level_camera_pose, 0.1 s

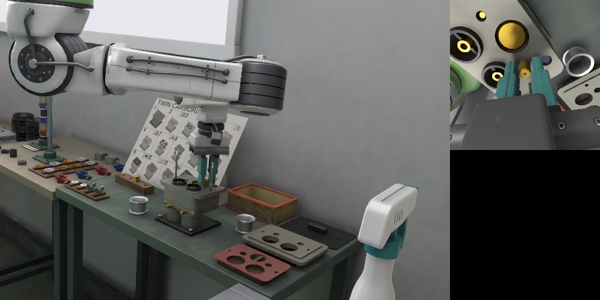R -17 373 1168, 0 100 0, 93 0 37, 18. Base. Camera 1306, 2 24 97, 100 -8 0
R496593542500600500593500537018 B500500500

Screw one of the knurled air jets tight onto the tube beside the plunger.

R496593542500600500564500577018
